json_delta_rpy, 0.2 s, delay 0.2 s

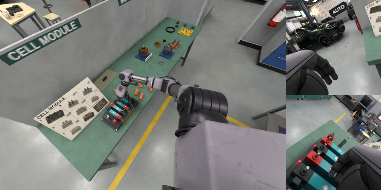R 416 -468 924, 3 0 -100, 38 92 1, 29, tips 15 25 124, 22 69 125, 5 69 125, -11 40 66, -27 38 60. L 229 276 985, 30 -14 -94, -95 -10 -29, 42, tips 15 -18 124, 23 -75 125, 5 -75 125, -13 -76 122, -34 -76 109. Base. Camera 173 -66 1714, 10 -51 -86, -98 -19 0

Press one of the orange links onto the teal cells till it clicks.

{"right": {"position": {"x": 21.1, "y": -20.1, "z": 29.7}, "rotation": {"roll": -0.1, "pitch": -4.7, "yaw": -3.3}, "grip": 0.31, "thumb": {"thumb_x": -0.1, "thumb_y": -1.0, "thumb_z": 0.0}}, "left": {"grip": 0.44}}
